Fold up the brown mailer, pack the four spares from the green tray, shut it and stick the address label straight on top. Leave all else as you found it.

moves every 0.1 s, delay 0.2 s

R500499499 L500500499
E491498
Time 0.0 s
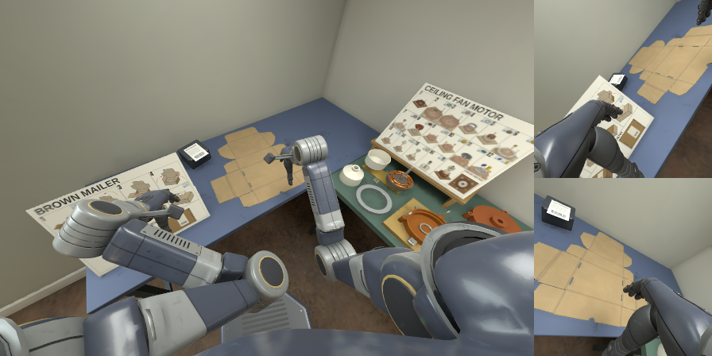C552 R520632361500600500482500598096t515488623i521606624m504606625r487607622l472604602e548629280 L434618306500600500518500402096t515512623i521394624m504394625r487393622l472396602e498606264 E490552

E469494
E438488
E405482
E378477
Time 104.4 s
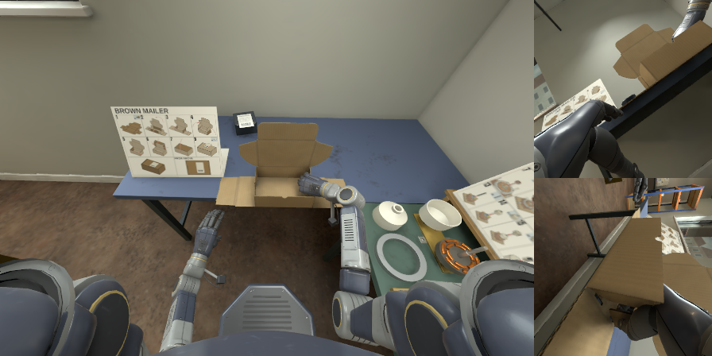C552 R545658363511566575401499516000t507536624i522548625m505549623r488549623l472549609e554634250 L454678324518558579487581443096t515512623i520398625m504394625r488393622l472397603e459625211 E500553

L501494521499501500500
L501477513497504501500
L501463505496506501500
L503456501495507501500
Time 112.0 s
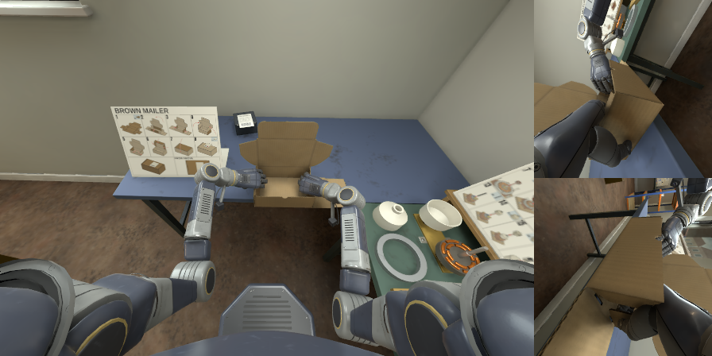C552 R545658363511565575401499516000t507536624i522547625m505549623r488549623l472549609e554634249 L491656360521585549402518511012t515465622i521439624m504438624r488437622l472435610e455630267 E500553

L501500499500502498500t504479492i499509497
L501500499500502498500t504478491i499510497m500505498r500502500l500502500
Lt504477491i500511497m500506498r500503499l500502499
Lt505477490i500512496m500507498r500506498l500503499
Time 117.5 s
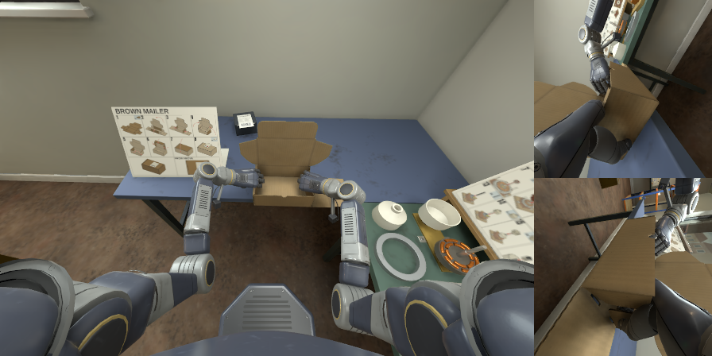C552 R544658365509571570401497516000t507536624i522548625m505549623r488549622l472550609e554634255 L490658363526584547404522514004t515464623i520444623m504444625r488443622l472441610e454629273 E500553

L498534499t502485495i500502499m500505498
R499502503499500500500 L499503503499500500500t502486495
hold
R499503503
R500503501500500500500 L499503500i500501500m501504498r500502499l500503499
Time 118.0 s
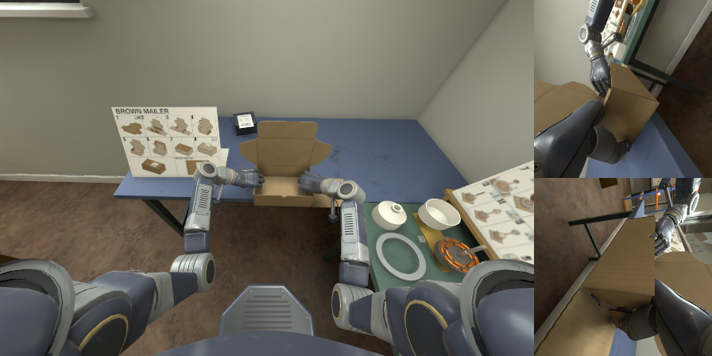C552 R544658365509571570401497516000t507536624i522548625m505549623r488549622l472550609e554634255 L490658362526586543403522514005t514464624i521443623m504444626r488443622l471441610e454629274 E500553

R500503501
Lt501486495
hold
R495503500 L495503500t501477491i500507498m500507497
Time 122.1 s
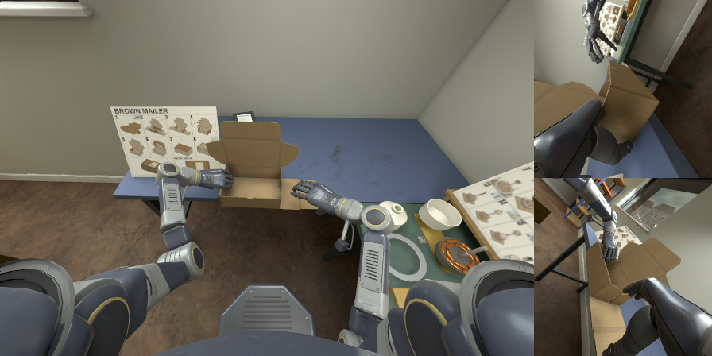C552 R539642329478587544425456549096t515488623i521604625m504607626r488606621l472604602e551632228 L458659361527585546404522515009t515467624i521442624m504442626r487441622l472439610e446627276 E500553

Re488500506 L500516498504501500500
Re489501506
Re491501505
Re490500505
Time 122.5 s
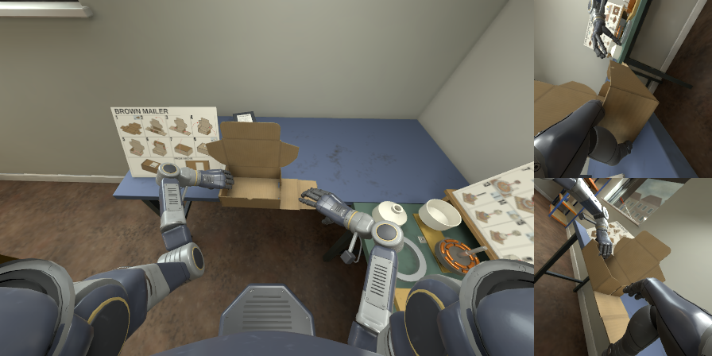C552 R543644325476587544431453555096t515488623i521604625m504607626r488606621l472605602e546631224 L458659361527584546404522516009t514467624i521442624m504442626r487441622l472439610e446627276 E500553

Re490500505 Li499499500
R499501501500500500500e490500505
Re490500505 Lt501499500
Re490500506
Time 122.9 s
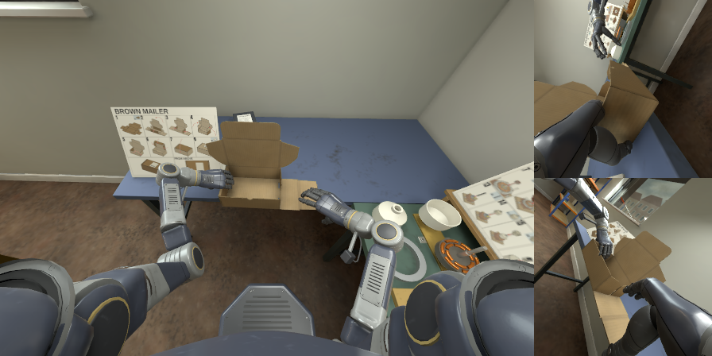C552 R543644325476587544431453555096t515488623i521604625m504607626r488606621l472605602e542631226 L458659361527584546404522516010t515467624i521441624m504442626r487441622l472439610e446627276 E500553

R505502493499503503500 Lt500501500i501495501m500507499r500506499l500507499
R517508481497509507500
R524512474497513510500 Li501496501m500504499r500506500l501502499
R524514473497514511500e471489497 Lt501493499i500502500r500501499l501502499
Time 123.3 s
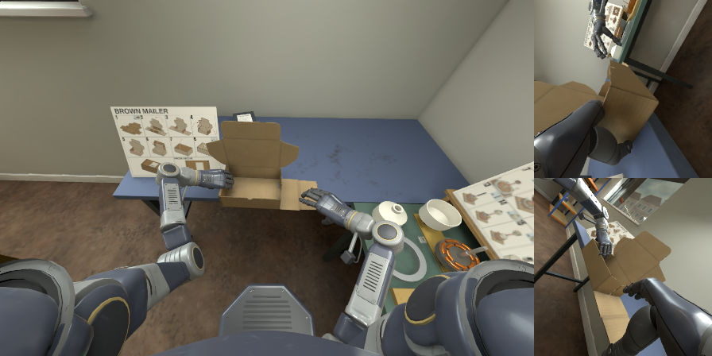C552 R544645324476587544433453557096t515488623i521604625m504607626r488606621l472605602e537630227 L458659361527584546404522516010t515467624i520440624m504443626r487442622l472440610e446627276 E500553

R517518480500514510500e471489501 L499517498t502485496i500507499m500502498r500502499
R506524491505514508500e471487500 L500519498t502480493i500510497m500504497l501501500
R498529499509514506500e473486498 L500521497t502481493r501503499l501501500
R494530503511514504500e477487499 L500523497t502481493m501506497
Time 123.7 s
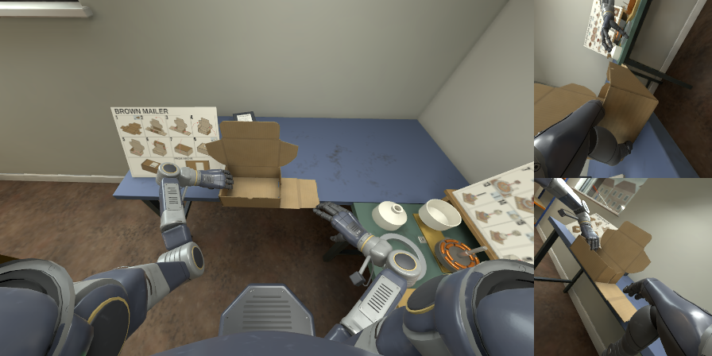C552 R553651313471583547454445569096t515488623i521604625m504607626r488607621l472605602e524625226 L458659361528584546404522516009t515467624i521439625m504446626r487445622l472442609e446627277 E500553

R493531506511514504500e481490502 L501524497
R492531507511514505500 L501525497
R493528507510513504500
R494523506508511503500
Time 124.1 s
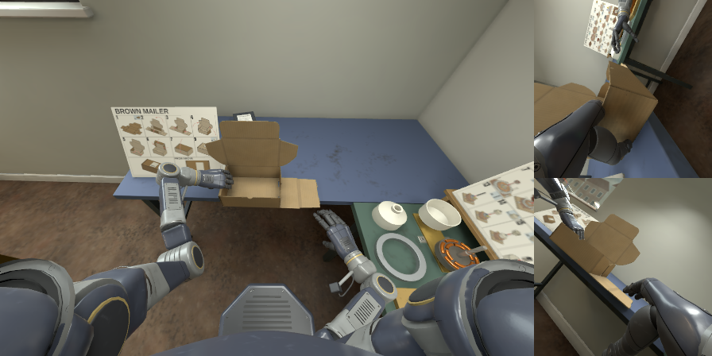C552 R552663315477572565474431567096t515488623i521604625m504607626r488607621l472605602e514620226 L458659362527584546404522516005t515465623i521444623m504445625r487444622l472441610e446627277 E500553

R496515505505507501500
hold
R499501502500500500500
hold
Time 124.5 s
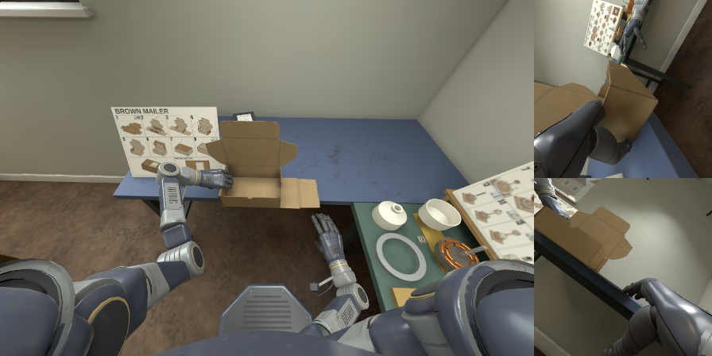C552 R550672317485562577488422561096t515488623i521604625m504607626r488607621l472605602e512619230 L458659362527584546404522516005t515465623i521444623m505445625r488444622l472441610e446627277 E500553

hold
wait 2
R499501504500500500500
hold
hold
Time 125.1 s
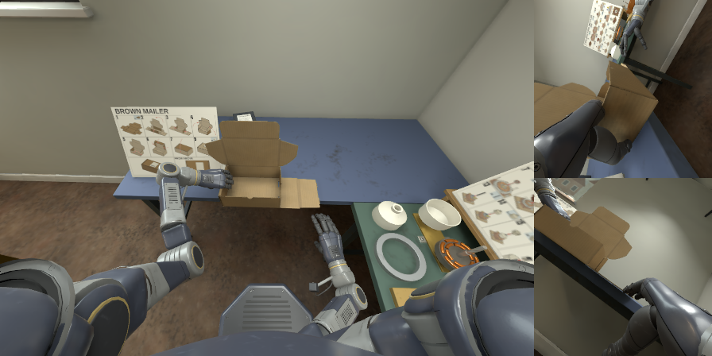C552 R550672317485562577488421561096t515488623i521604625m504607626r488607621l472605602e512619230 L458659362527584546404522516005t515465623i521444623m505445625r488444622l472441610e446627278 E500553

hold
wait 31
R498511507502501500500 L501523497
R497521513504503500500 L500522497504499501500t504473488i499508497m500509496r500504498l501502499
R497524520504504501500 L500519497t504467485i499511496m500510495r501505498l501503499
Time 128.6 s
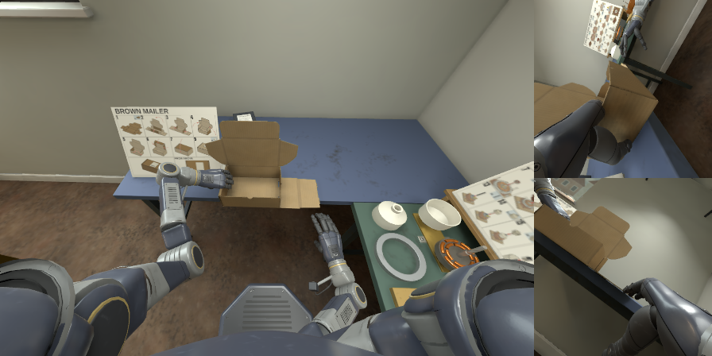C552 R550673318485561577488421560096t515488623i521604625m504607626r488607621l472605602e512620230 L458659362527584546404522516005t515465623i521444623m505445625r488444622l472441610e446627277 E500553

R497521525504504501500 L500516497504499501500t505467484m500511495
R498510525502502500500 L500516497t505467484i500511496r501505498l501502499
R499495521499499499500 L500515497505499500500
R500476513497496499500
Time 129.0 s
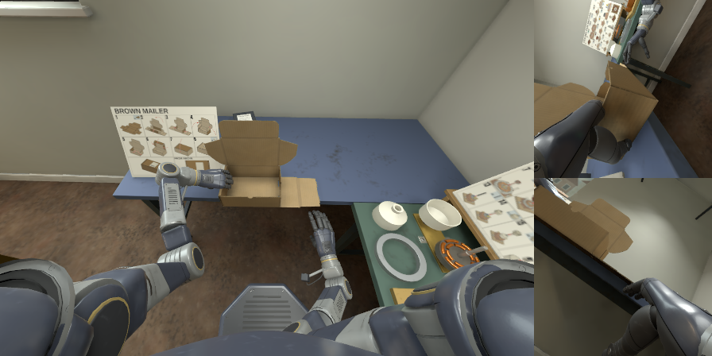C552 R549682326488556582492417556096t515488623i521604625m504607626r488607621l472605602e518624234 L458659361525585546403521514004t515464623i520444623m504445626r488444622l472442609e446627276 E500553

R498463505496494499500
R496457501495493499500
R494456501494492499500m500500499
R490457501492490498500e497495486
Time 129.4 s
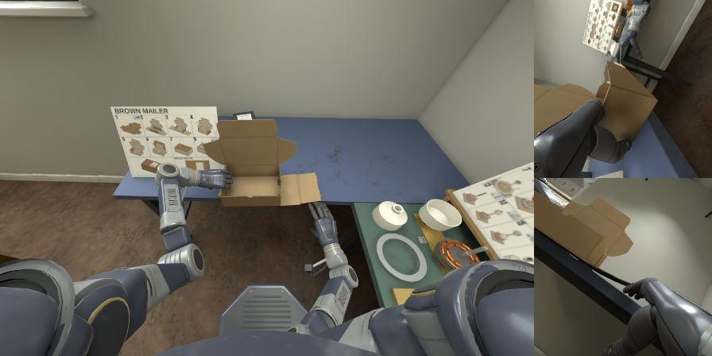C552 R548670331484560578487420559096t515488623i521604625m504606626r488607621l472605602e517623232 L457659361525584547403521514003t515464623i521444623m503445626r488444622l472442609e446628275 E500553

R484459502490488497500e501498489 L503516497503500501500
R479462504489486496500e507502494
R477467507489485496500m501503500e516508498
R476472509490485495500e526514503
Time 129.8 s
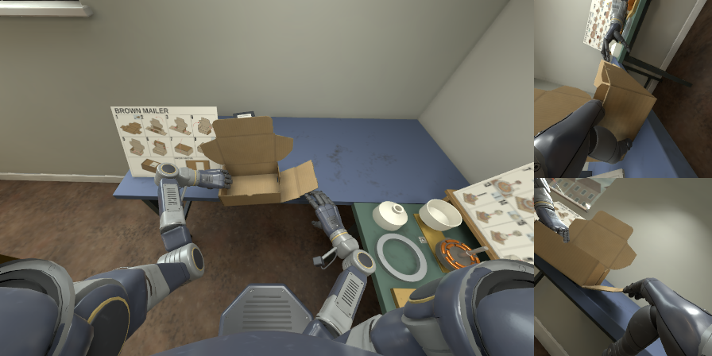C552 R543652331475571566474429566096t515488623i521604625m503604625r488607621l472605602e516621226 L457659361525585547403521514003t516464624i521444624m503446626r488445621l473443608e446627276 E500553

R476477512491485495500t500504502i500498501m501499500r500496500l500497502e535519509
R477483515493483496500
R479488517495482497500t500506502i500496501m500497500r500496500
R481492518497482498500t500507501i499501499m499500500r500497500l500497502
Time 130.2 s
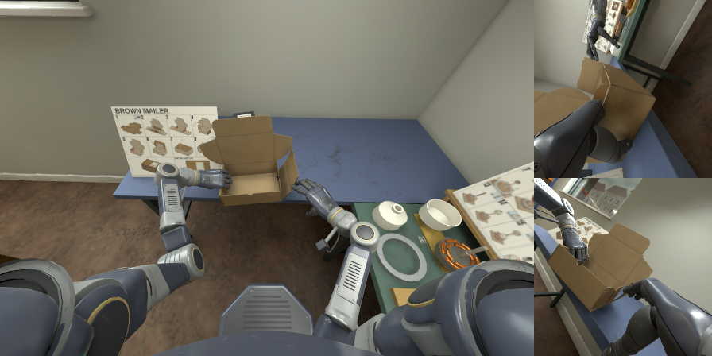C552 R532640334467581549454441567096t515489623i521602625m504604625r488604621l472603603e526626227 L457659362524585547403521513003t516464624i521444623m504446625r488446621l473443608e447627276 E500553

R481495519497483498500t500513502i499499500m500499500r500496500l500496502
R482498520499483497500t500524501i498494501m500496500r500496500
R484502521501483496500t500526500i498491501m501494500r500496500l500497501
R485505522502483496500t501530496i497488500m501493500r500496500l500497501
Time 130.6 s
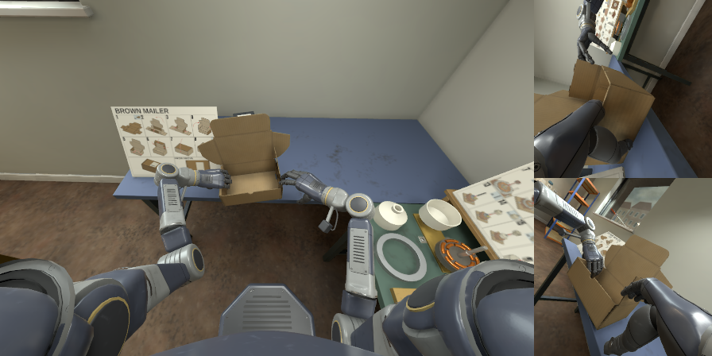C552 R523637340460585534434447554081t515501626i524595627m503600625r488600621l472599605e551634239 L456659362523585548403520512003t516465624i521445623m504447625r488448621l473443608e447628276 E500553

R484507522502483496500t501523495i497490498m501493500r500495500l500496502
R485508522503484494500t499479499i498511497m501504501l500498501
R487509522503485493500t499484501i497503497m502495502r500484500l501487503
R488511521504486491500t499478501i497515498m502506504r500493500l501493502
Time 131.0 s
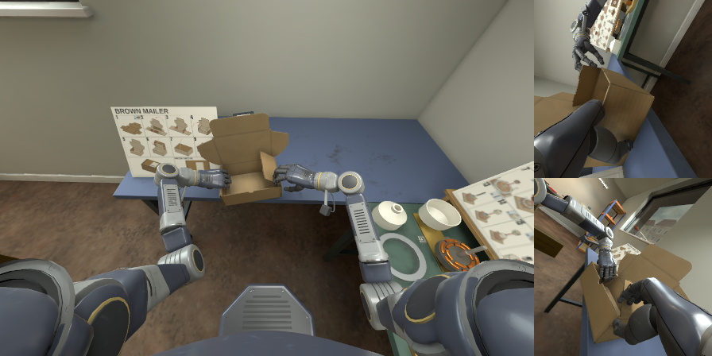C552 R516638347457587526419451532029t516533623i524575627m503581622r488594621l472595607e572631256 L456659362522585548402519511003t517466624i521446623m504449625r488449620l473443608e446628276 E500553

R487512521504487490500t500496500i496514499m502503507r500493500l499496500
R488511518503489492500t500495500i495524500m502511508r500502500l500500499 L507516496
R489510515502492494500i495528500m503513509l499504499
R490510511i494532499m503517509
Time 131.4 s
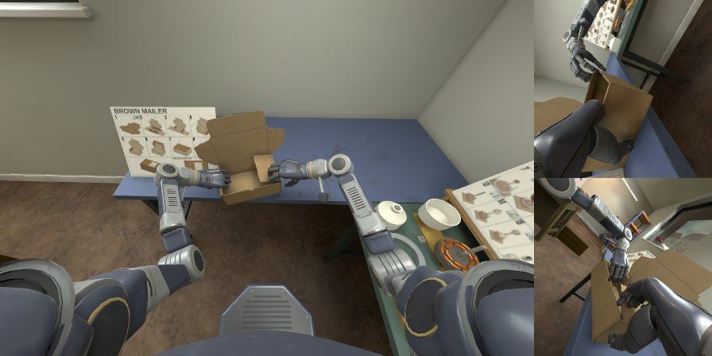C552 R513640354464590524408461509046t515510624i524568623m503575619r488584621l473583611e580624272 L455659362520585548402518509004t517468624i521447623m504451624r488449620l473443608e446628276 E500553

Ri493535499m503519510
Ri492538498m504521510l500501499
R489508505i491540496m504521509l500501499
Ri489542495m505521509l500500499
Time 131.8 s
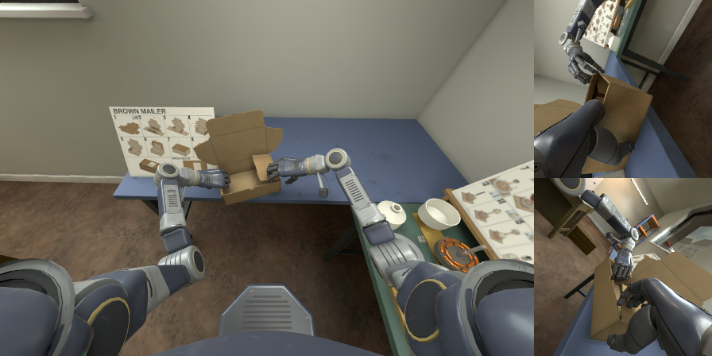C552 R513640356466591525407465503049t515508624i524570624m503575620r488586621l473586610e580621278 L455659362518585548402517508004t518469625i521448622m504452623r488449620l473443608e446628275 E500553

Ri488544493m505521508l499504499
R487510504497500500500i487544493m506520508
Ri486543492m506520508
Ri486542492l500501499
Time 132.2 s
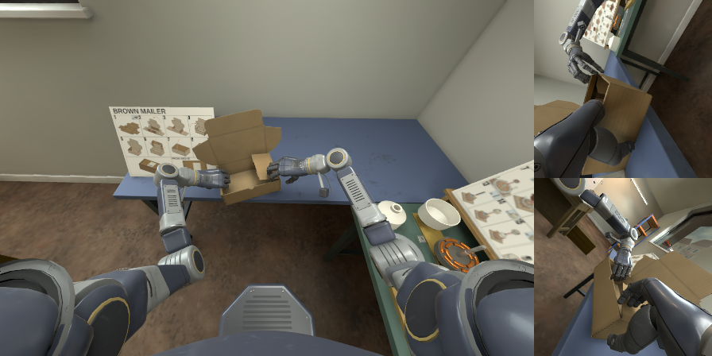C552 R513640356466591526407464503053t515508624i524574625m502579620r488586621l474584611e580621278 L454659362519585548402517508004t518469625i521448622m504452623r488449620l473443608e445628275 E500553

R485511504497500499500i485541491m507517508l500501499
Ri484541491l499500500
Ri483541491m508516508l498504499
R485512501497501499500i482540491
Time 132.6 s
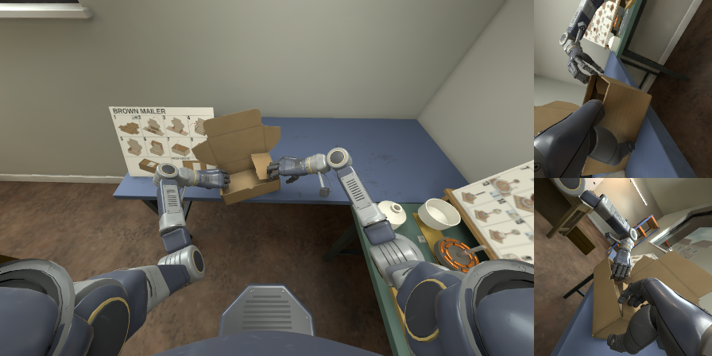C552 R513640357466590526407464503055t515508624i524575625m502581620r488586621l474583611e580621278 L454659362519585549402517509004t518469625i521448622m504452623r488449620l473443608e445628276 E500553

R485513495497504499500m509515509e498505493
R485514488496507499500m509515508l500500499
R485514479496510499500i481540490m510514508
R484514471496511499500i481539490m510512508
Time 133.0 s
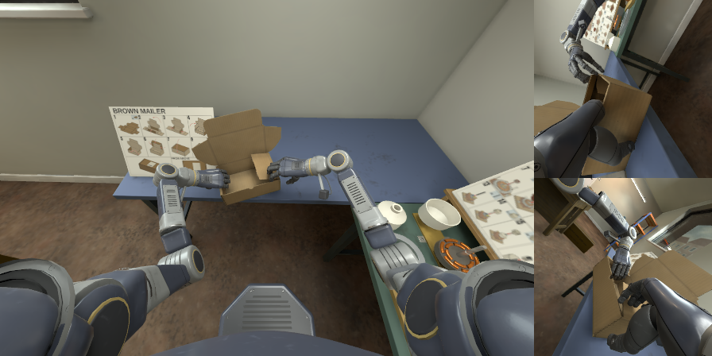C552 R514640355467590528407464507056t515508624i523576625m501582620r488586621l473585610e581622275 L454658362519585548402517509004t518469625i521448622m504452623r488449620l473443608e445628275 E500553

R483513468496512499500i483538490m511506509l499506498
R482512468495511499500m512503509
R481511469495510500500m513501509
R483508472495509501500t500496500i484541488m514502509r500504500l499507498
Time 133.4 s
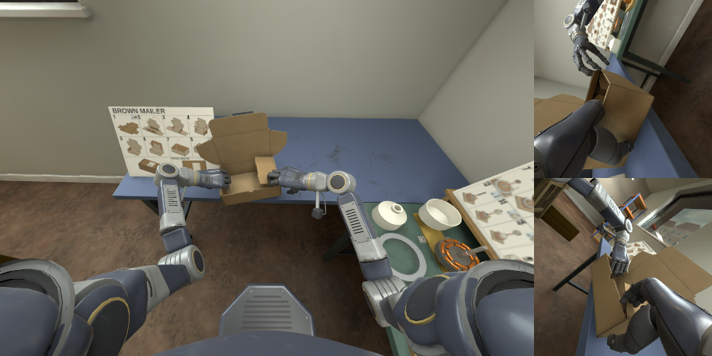C552 R514641345473590535411463527060t515508624i518578626m500588620r487586621l474582611e573630258 L455658362521585548402518511004t517467624i521447623m504450624r488449620l473443608e445628275 E500553

R492500479494506505500t500494500i484543486m515504509r500506500
R503494486494503509500i485542486m516502509l499507498
R512490491494502511500m517497509l499507498
R519491492494501511500t500496500i486535485m517494510r500504500l499507497
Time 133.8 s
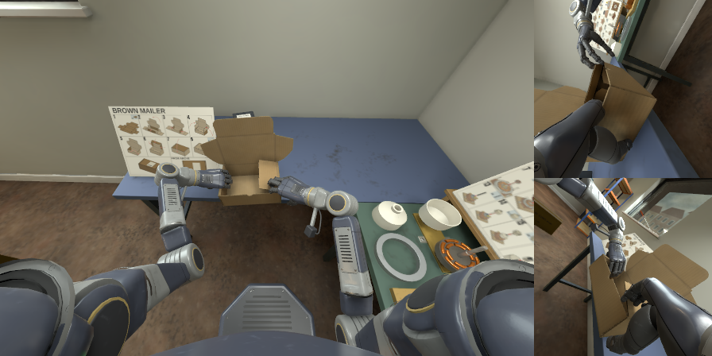C552 R514641336474589537419459542071t515504624i518586627m499595619r487591621l473588610e553634239 L457658362525585547403521514003t516464624i521445624m503446625r488446621l473443608e446627276 E500553

R528495496495502508500i494511495m509493503
R532500498495503505500i503488504m500492499
R533503499495504504500i505479508m496499497
R532506499496504504500i505477507m496503497
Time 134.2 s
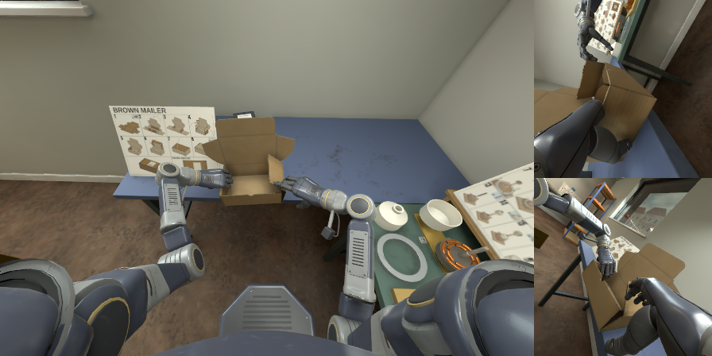C552 R522637333464587534427451547092t515500624i515620616m509595629r487594622l473592608e549634237 L458659362525585547403521514003t516464624i521445624m503446625r488446621l473443608e446627275 E500553

R530511500499504503500i503488503m497503498
R529514503500504502500
R526515506500504501500i501499500
R522512512501503501500
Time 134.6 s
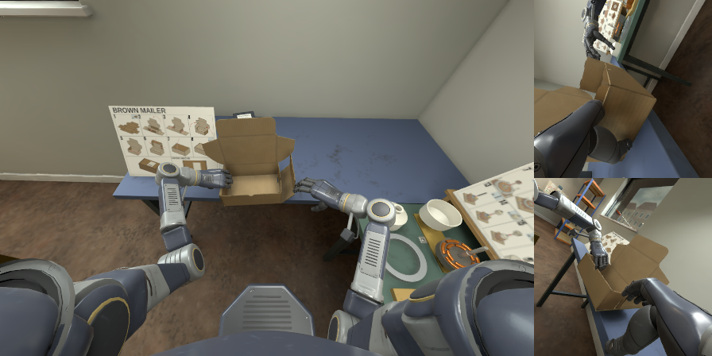C552 R537640333460586533434449554080t515499624i521594625m504594626r487595621l473592608e549634239 L457659361524585547403520513003t516464624i521445624m503446625r488446621l473443608e446627275 E500553

R514506522500501500500
R507502529499499499500i499501500m501500500
R504500527e539496515
R502499519500499499500
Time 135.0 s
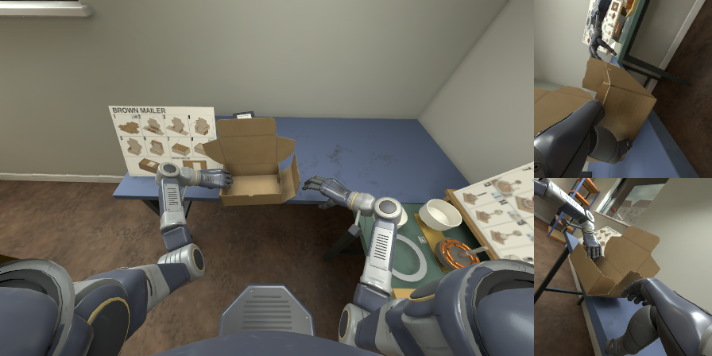C552 R546644340460585534436448556080t515499624i522594625m503594625r487595621l473592608e556634242 L457659361524585547403520513003t516464624i521445624m503446625r488446621l473443608e446627275 E500553

R501500509
R498500502
hold
hold
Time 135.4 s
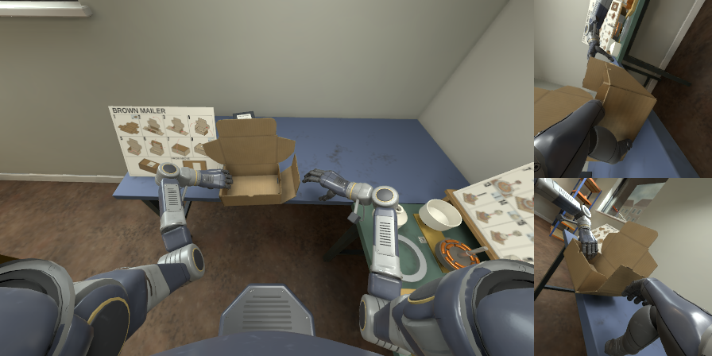C552 R547644347461586532434449555080t515499624i521595625m504594625r487595621l473592608e568633247 L457659361524585547403520513003t516464624i521445624m503446625r488446621l473443608e446627275 E500553

hold
hold
R499500499
R499500498
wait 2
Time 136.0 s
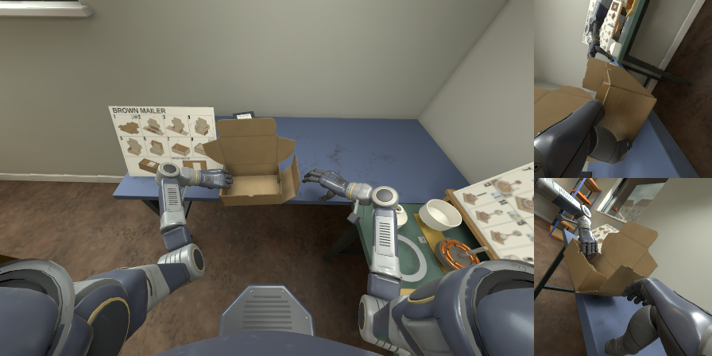C552 R547644347461586533434449555080t515499624i521595625m504594625r487595621l473592608e568633247 L457659361524585547403520513003t516464624i521445624m503446625r488446621l473443608e446627275 E500553

R499500501500499500500
R498498508500495500500 L501516496504499501500
R495496516500491499500 L501517497504498502500
R492493524499486499500 L500518498504498504500
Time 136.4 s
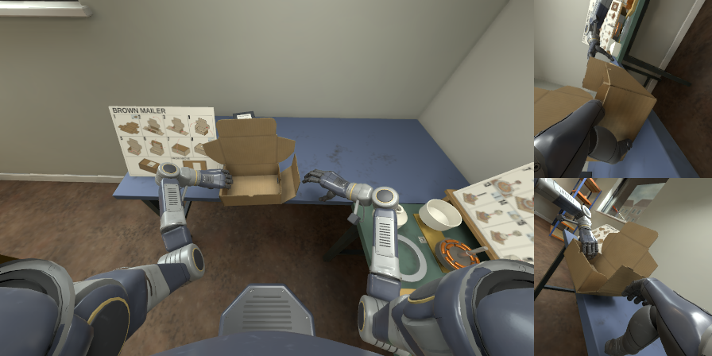C552 R547644346461586533434449555080t515499624i521595625m504594625r487595621l473592608e568633247 L457659361524585547403520513003t516464624i521445624m503446625r488446621l473443608e446627275 E500553

R489491528499483499500t500503500i500497500m500498500r501497500l499502499 L500519499505497505500
R484488525501482498500t500506501i500496501 L500520499505497505500
R479487518503483497500t500503500i500496500m500497500r500497500l499501500 L499520499505497504500
R474488511504484496500t500505500i500497500r500498500
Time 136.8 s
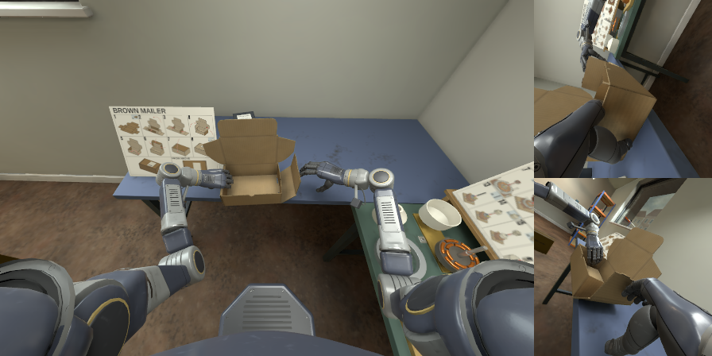C552 R544642356456587524424450542079t515500624i521594625m504594625r487595621l473592608e583626262 L457659362519585549402516510003t516464624i521445624m503446625r488445621l473443608e447628274 E500553

R471490507504486496500t500512500i500494500m500497500r500497500l499500500
R468494505504488496500t501524499i500488500m500493500r500497500
R467497504504490496500t501523498i500487500m500491500r500497500l500498501
R466500503504491496500t500492500i500504500m500498500e495492516
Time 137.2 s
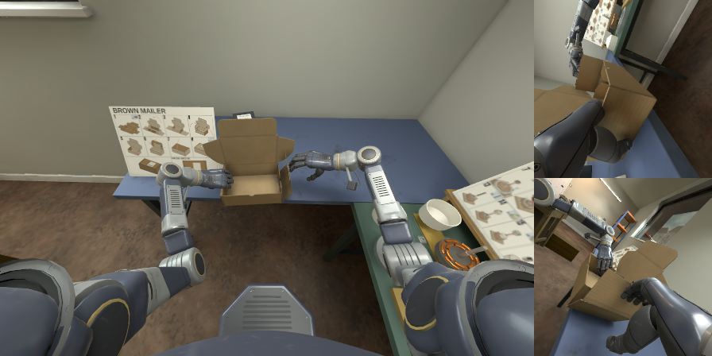C552 R535637360456588518415453522070t515505625i521589625m504591625r488591621l472592608e587618277 L457659362517586549401514509003t516463624i521444624m503445626r488445621l473443608e447628274 E500553

R466503503504492495500t499485500i501507500m500499500r500496500l500496501
R468509502504494495500i501510500m500501500r500497500l500497500
R472514502505496495500i500505499r500498500
R480516501504498495500l500500499
